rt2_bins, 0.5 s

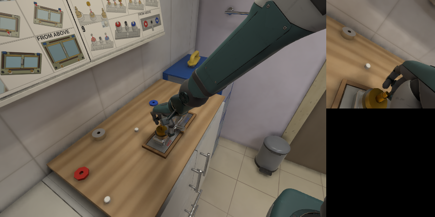R 509 -141 121, 2 5 -100, 92 -40 0, 29, tips 16 17 107, 16 78 108, 6 43 75. Base. Camera 268 228 553, 43 -67 -61, -85 -52 -2

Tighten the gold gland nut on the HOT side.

0 128 128 120 128 128 128 177 128 128 128 128 128 128 128 128 128 128 128 128
